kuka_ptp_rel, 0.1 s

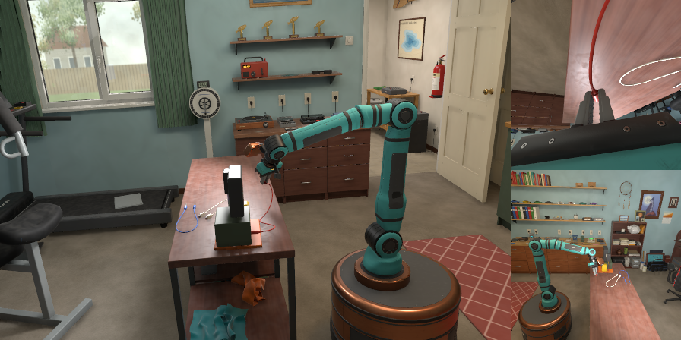R joints -3 -9 114 -35 67 74, 601 -87 108, 20 -52 -83, 87 48 -9, 11. Base. Camera 769 1656 734, -7 -95 -31, -99 9 -5

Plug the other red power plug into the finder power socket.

PTP_REL {A1 -2.96, A2 -0.63, A3 0.19, A4 -0.61, A5 1.96, A6 -1.82}
GRIP(0.0)
